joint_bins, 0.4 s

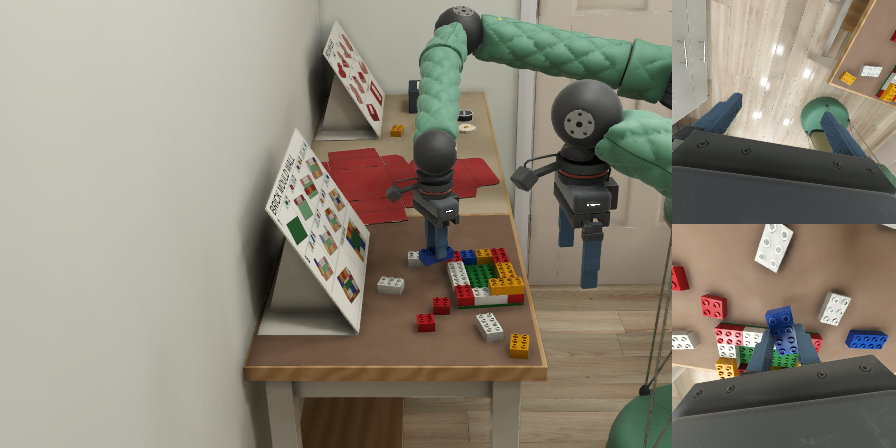R joints 105 17 -106 102 -79 76 60, 702 109 75, 0 0 -100, 36 -93 0, 30. L joints 120 86 -92 111 -78 115 -153, 562 612 311, 0 0 -100, 0 -100 0, 110. Torso joints 487. Camera 870 1673 894, 2 -90 -43, -100 1 -6

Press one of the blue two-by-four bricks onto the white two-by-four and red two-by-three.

130 100 131 125 132 125 210 1 128 128 128 128 128 128 129 255 128
